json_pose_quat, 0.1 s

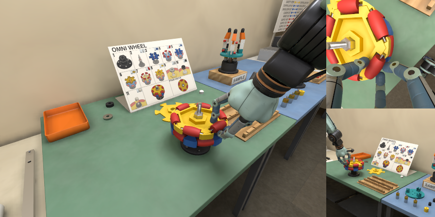R 336 -166 120, 42 -3 -91, -90 14 -42, 22, tips 0 -31 149, 10 6 147, -12 6 148. Base. Camera 214 167 376, 62 -60 -51, -71 -71 -2
{"arm": {"position": [0.336, -0.166, 0.120], "rotation": [0.153, -0.637, 0.740, -0.153], "gripper": 0.022, "thumb": [0.000, -0.031, 0.149], "index": [0.010, 0.006, 0.147], "middle": [-0.012, 0.006, 0.148]}, "base": [0.000, 0.000, 0.000]}

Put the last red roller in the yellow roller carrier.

{"arm": {"position": [0.336, -0.166, 0.117], "gripper": 0.007, "thumb": [0.000, -0.028, 0.148], "index": [0.008, 0.003, 0.145], "middle": [-0.011, 0.005, 0.147]}}
